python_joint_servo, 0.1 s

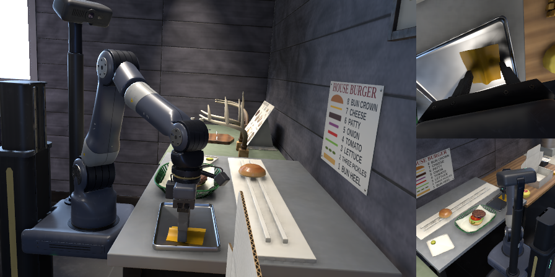R joints 44 28 81 0 72 -45, 385 -316 22, 0 0 -100, 2 -100 0, 63. Torso joints 349. Base. Camera 444 -1068 391, -2 98 -19, 100 3 6
arm.servo_j([0.768, 0.486, 1.406, -0.005, 1.249, -0.784])
arm.gripper.move(0.063)
torso.move(0.349)
base.move(0.000, 0.000, 0.000)

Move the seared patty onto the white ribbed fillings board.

arm.servo_j([0.769, 0.478, 1.398, -0.005, 1.264, -0.785])
